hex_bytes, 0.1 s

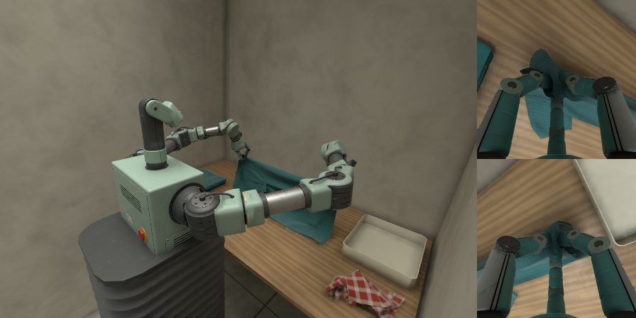R 455 483 904, 34 88 35, -17 42 -89, 3, tips 0 -12 144, 8 3 142, -8 4 143. L 41 487 1314, 34 88 34, 89 -41 19, 4, tips 0 12 144, 8 -5 142, -8 -4 143. Base. Camera 1531, 1 36 93, 100 -2 0

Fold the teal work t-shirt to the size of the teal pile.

7FA80C806800800800E4B8008008008008008008008008007F97F880E800800800E63800800800800800800800800800800800800
